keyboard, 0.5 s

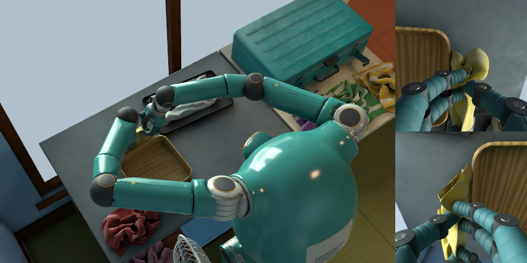R -155 1547 958, -34 94 3, 59 24 -77, 0, tips 0 -12 144, 12 -1 144, -12 1 146. L -229 1545 905, -15 97 20, -58 -25 77, 0, tips 0 10 144, 12 -2 145, -12 0 145. Base. Camera 2466, 2 85 52, 100 -2 0

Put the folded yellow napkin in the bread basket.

R> d22 f9 s28 k1 e1 l4 L> d22 f10 s29 k3 l2
